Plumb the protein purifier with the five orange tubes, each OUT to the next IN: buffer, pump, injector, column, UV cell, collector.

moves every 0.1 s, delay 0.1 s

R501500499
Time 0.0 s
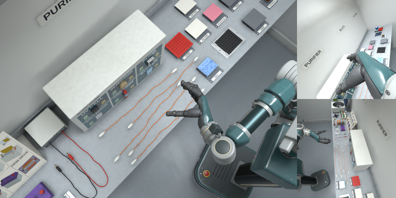C575 R524727314413531539543508590096t515488623i521606624m504606625r487607622l472604602e615711325

Rm500498500
Ri498500500m500481499r500489501l500498501
Ri496500500m500456485r500458494l502476507
Ri495500500m502445462r502437467l506446496
Rm502459456r503449447l507439468
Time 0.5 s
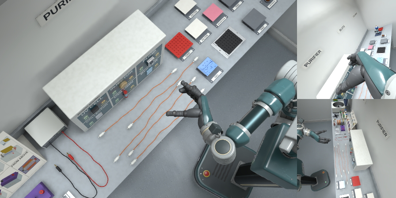C575 R525727314413532539543508590080t515488623i517606624m504561609r488563613l474577609e615711326

Ri498500500m502482469r502477457l505461455
Rl501489465
Rm500499494r500500496l500500486
Rm500500495r500500498l501500497
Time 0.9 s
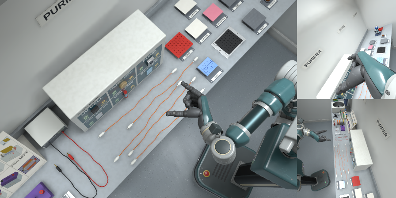C575 R524727314413532539543508590072t515488623i516605624m506543578r490540571l478538563e615711326

R501497499r500500498l501500498
R501492499r500500498e499493500
R501485498r500500498l500500498e499485500
R501479498r500500498e499480500
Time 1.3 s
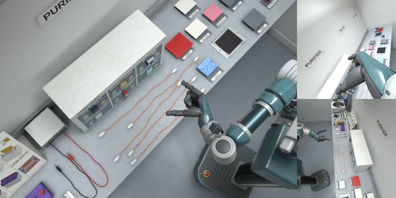C575 R524724314413531539543508590072t515488623i515605624m506543574r490539568l479538561e615708325

R501475498l500500499e500479499
R501474499l500501499e500479499
R501478499r500501499e500479500
R501479499e500479500
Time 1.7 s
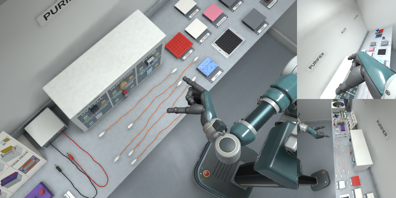C575 R524714314413532539543508590072t515488623i515605624m506543574r490539567l479539560e615701325

R501479499e499479500
R501478499e499479500
R501479499e499479501
R501479499e499479500
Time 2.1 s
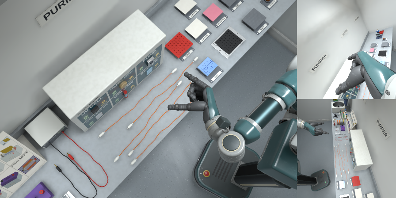C575 R524705314413532539543508590072t515488623i515605624m506543574r490540566l479539560e615692325

R501480499e499479500
R501482498e499479500
R501487498e498481501
R501494499
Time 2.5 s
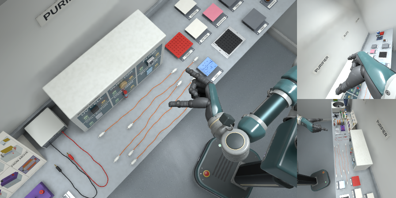C575 R525697314413532539543508590072t515488623i515605624m506543574r490540566l479539560e615680325

hold
hold
hold
hold
hold
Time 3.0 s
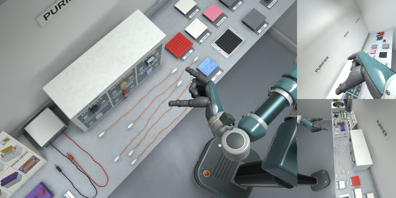C575 R524696314413532539543508590072t515488623i515605624m506543574r490540566l479539560e615680326

B501504498
B502512493
B505521487
B507530482
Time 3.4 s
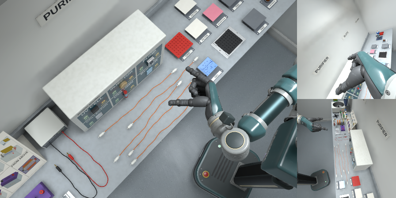C575 R523696314414531540545508589072t515488623i515605624m506543574r490540566l479539560e613680322

B509538478
B510545474
R501499498 B512550470
B513554467
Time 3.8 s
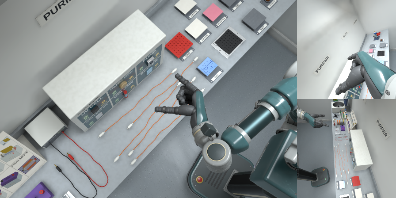C575 R513696308417532547551508585072t515488623i515605624m506543574r490540566l479539560e603680310

B514557465
B515558464
B515559464
B514558465
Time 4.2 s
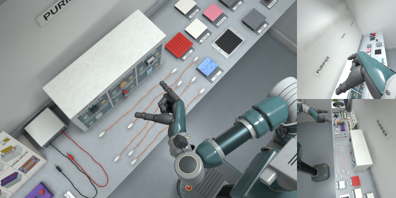C575 R499696303423532555560508579072t515488623i515605624m506543574r490540566l479539560e590680296

B513556466
B512552468
B511548471
B510542475
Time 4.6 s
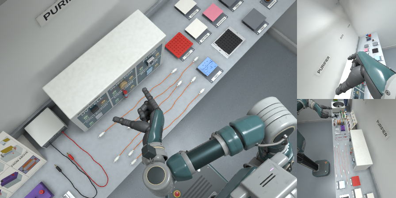C575 R486696299429532563568508573072t515488623i515605624m506543574r490540566l479539560e576680284

B508534480
B506526484
B504518489
B502509494
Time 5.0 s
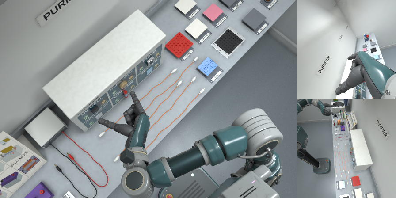C575 R479696298432532566571508570072t515488623i515605624m506543574r490540566l479539560e569680278

hold
hold
R498507506496498501500t500503501i500497501e497505514 B500500500
R491515513492495502500t500509502i500492502e498509527
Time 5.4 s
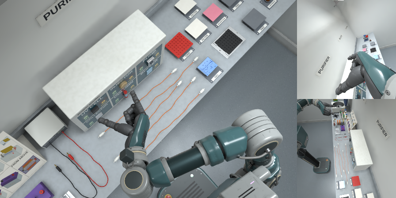C575 R479697299431533565571510570071t515488623i515605624m506543574r490540566l479539560e568681280

R484526525487491503500t500511501i500489501e502513538
R481535532482488505500t500511501i500488500e505519549
R479544538477485508500t500509498i500489494e507530562
R479550540473484510500t500509492i500488486
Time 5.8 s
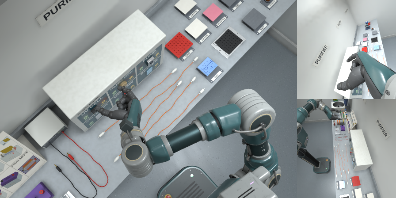C575 R470712311419541542557534575049t515502625i516589624m506543574r490540566l479539560e569689300

R480553538472484513500t500511486i501488484
R483553534472485515500t501510484i501490488
R487550529473487517500t501510489i501490495
R491547526473488519500t501512495i501491499
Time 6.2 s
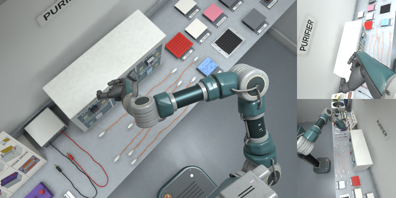C575 R462734326406532507530573562028t517516608i517574608m506543574r490540566l479539560e577710326

R496543525474490521500t500510498i500495500
R501539525475493523500t500504499i500497500e533557532
R507534525476495524500e535554524
R513529525477497526500
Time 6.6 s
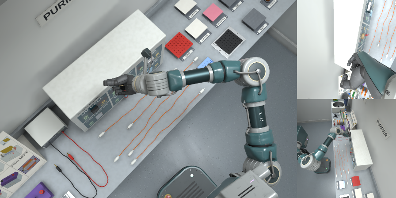C575 R461748335400504491500594535017t517524606i517569608m506543574r490540566l479539560e587728337

R520523527479500528500t500502500
R526519528481502528500t500500499i500498499l500500499
R532513527484504527500t501507498i502491497m500500498r500500498l500500498
R534509526487506526500t500501500i500499500m500500501r500500499l501500500
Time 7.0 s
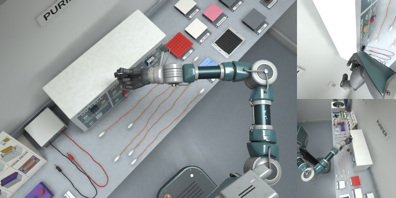C575 R470756349408462497462592506016t517525606i517567607m506543574r490540566l478539560e603750343

R532505521489506523500t501506499i501495498m500500499r500500499l501500499
R529504516491505519500t500499501i499505501m500500501r500500501l500500501
R528502514494506517500
R527503514494507517500t500497501i499504502l500500501
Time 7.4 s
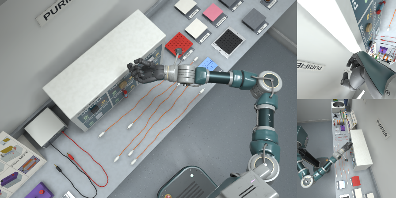C575 R485756359424436512435576497011t517528606i518565606m506543573r490540566l479539559e617772340

R525506512493507516500
R523509510491508514500
R522512508490508514500
R521514507489509514500
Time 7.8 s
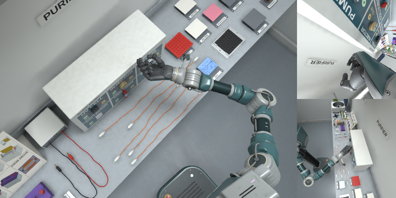C575 R498759367445422530418557497014t517526606i517568608m506543574r490540566l479539560e620803326

R520520504486511515500e476569445
R519528502482513515500e463572428
R519533501479515515500e451563416
R519535500477515516500
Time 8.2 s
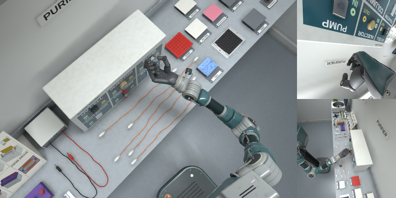C575 R509770370470424557407538501014t517526606i517568608m506543574r490540566l479539560e606832298

R520536500476516517500
R521536501475517517500e435515417
R519535502475516517500e437500429
R513524501482511512500e454494454
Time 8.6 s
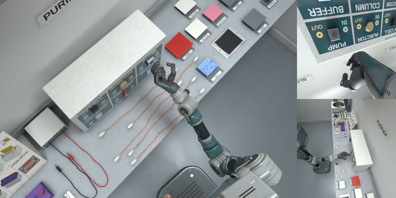C575 R520787373503447585402517514014t517526606i517568608m506543574r490540566l479539560e580840263

R504510499e477495480
R500500499498501502500e492498495
hold
hold
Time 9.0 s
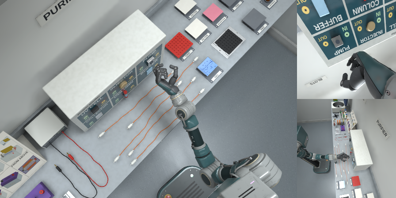C575 R522791374509453588402513517014t517526606i517568608m506543574r490540566l479539560e575839258

hold
hold
R499499498
R499498497
hold
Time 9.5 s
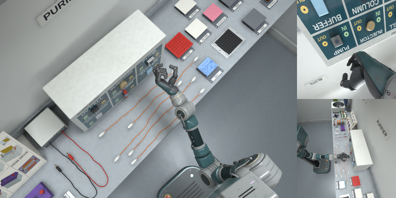C575 R521790374509453588402513517014t517526606i517568608m506543574r490540566l479539560e575838258

R499498497
hold
hold
R501498498501500500500
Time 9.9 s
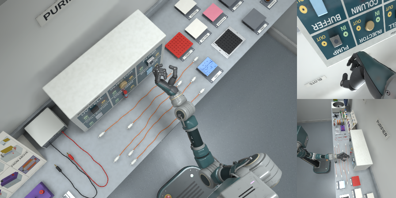C575 R521790373509453588402513517014t517526606i517568608m506543574r490540566l479539560e574838257

R506493497504502502500
R513486495508504504500
R521476491514507507500
R527468487519509510500
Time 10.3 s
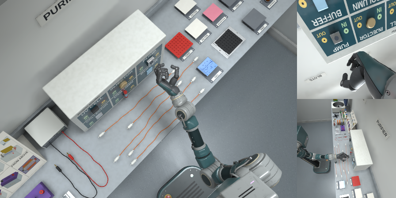C575 R524787372513449585403509521014t517526606i517568608m506543574r490540566l479539560e576839258

R531465483522509513500e530506515
R533466480522507516500e538505523
R535474482518505521500e537503525
R536482485513503526500e531500525
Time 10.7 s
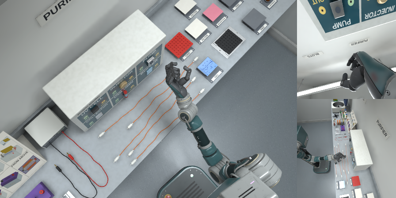C575 R540771364537430561407478531014t517526606i517568608m506543574r490540566l479539560e592841266

R537494490507503528500e524499522
R537504497502503529500e517498518
R534516506496502528500e510498514
R530526514491502527500e506497512
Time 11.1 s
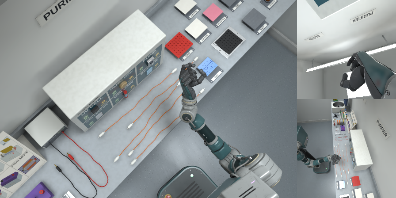C575 R557771361565447555426441531014t517526606i517568608m506543574r490540566l479539560e600841273

R517536521484499522500e507497515
R503542528479495516500e510495520
R492546530476492511500e504496516
R485547529475491507500e500497511
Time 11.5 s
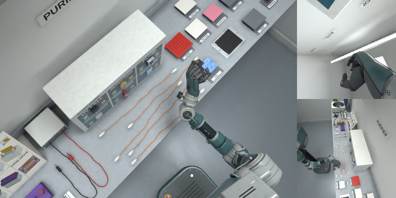C575 R562788373573483566443432545014t517526606i517568608m506543574r490540566l479539560e603839280

R481549525473491505500e496498509
R481550522472491504500e491499505
R482551518472492503500e492498507
R482552514472493502500e495496513
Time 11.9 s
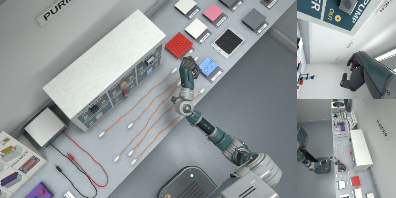C575 R555809383565512575440447560014t517526606i517568608m506543574r490540566l479539560e601838283

R484551510471494501500e493496513
R485549508470495500500e487496511
R483547507470496500500e481494515
R481547508472497500500e482490522
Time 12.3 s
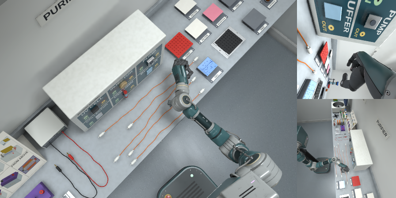C575 R547835389558548566434479572014t517526606i517568608m506543574r490540566l479539560e595836289

R482546510479499500500e486488523
R486543511487500500500e487491517
R492535507494500500500
R496525501
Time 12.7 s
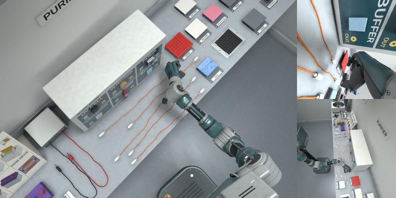C575 R540855394557563552433500575014t517526606i517568608m506543574r490540566l479539560e589833296

R498512499
hold
hold
hold
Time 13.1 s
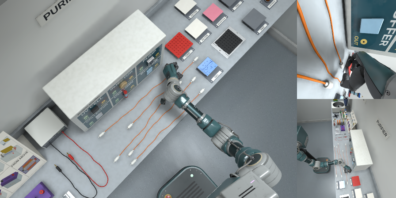C575 R539860394557564552433500574014t517526606i517568608m506543574r490540566l479539560e589833296

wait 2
R501499499
hold
R501499499
hold
R500499499
R499500499
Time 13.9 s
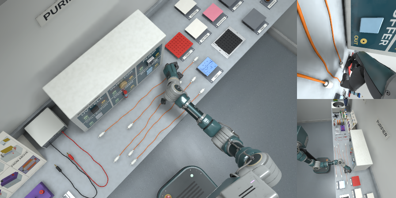C575 R539860394557564552433500574014t517526606i517568608m506543574r490540566l479539560e589833296

R494505499500499501500
R490510500499499502500
R492513500
R497512499e501497505
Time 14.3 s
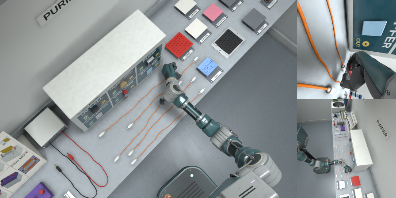C575 R536863395556565552432499574014t517526606i517568608m506543574r490540566l479539560e588832296

R500507498
hold
hold
R499499499
hold
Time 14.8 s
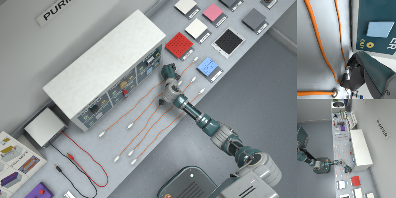C575 R536866395556565552432499574014t517526606i517568608m506543574r490540566l479539560e588832297

Rt500503500i500497500
R500500499t500505500i500495500
R500501499i501495500
Ri501495500
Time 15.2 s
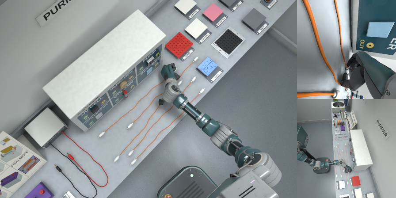C575 R536866395555565552432499574010t517529606i517565608m506543574r490540566l479539560e588832297

Ri501494500
Rt500501500
Rt500502500i500494500
Rt500503500i500494500
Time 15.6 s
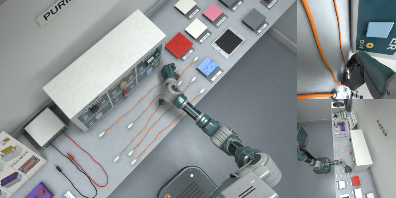C575 R536866395555565552432499574005t517532606i518560608m506543574r490540566l479539560e588832297

Rt500504500i500497500
Rt501502499i501497498r500500499l500500499
Rt501505497i501494496m500500497r500500497l500500497
R501500498t501509494i502489493l501500497
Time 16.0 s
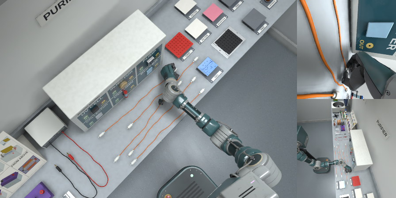C575 R536866395555565552432499574003t517533607i518559609m506543574r490540566l479539560e588832297

R501492497t502517490i504483488m500500497r500500497
R502479497500499500500t503523485i505477483m500500497r500500497l501501498
R502462497501497501500t503520488i505480486m500500497l501501498
R503450497501493502500t502517491i504482489m500500497r500500497l500500498
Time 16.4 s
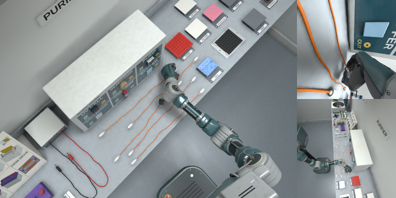C575 R536860395555565552432499573002t518534606i519558608m506543569r490540562l479540556e590832297

R503442498501487503500t501513493i503486492m500500497r500500497l500500498
R502439500502482504500t501515492i503485491m500500497l500500498
R501437503503478506500t501517490i504483489m500500497r500501497l500501498
R501437504502475506500t501520488i504481487m500500497l500501498
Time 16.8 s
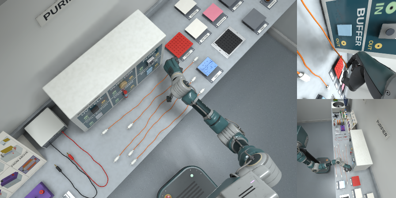C575 R537835395538566564418493556002t518534607i518558609m506543566r490540559l479540553e601829303

R501436504502474506500t502522486i505479484m500501498
R501436504502474507500t503524484i506477482r500501499l500501499
R501436505502475507500t503525483i506476481m500502499l500501499
R501436505502475507500r499501499
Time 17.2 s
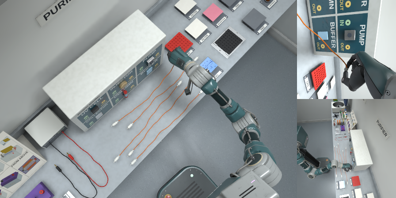C575 R536808397505565575404484521002t518534607i518558609m506544563r490541557l478541551e616817316

R501436506502474507500r499501499
R502436507502474508500
R502436507502475508500e502466523
R501436507502475507500e488468523
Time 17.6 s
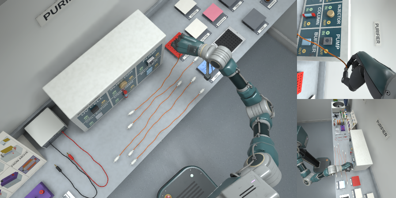C575 R535781399470561573405475483003t518534607i518558609m506545562r490542556l478542551e622801327

R500437507502474507500e478466525
R499437506502474507500
R497438502502474507500
R493443496502475507500
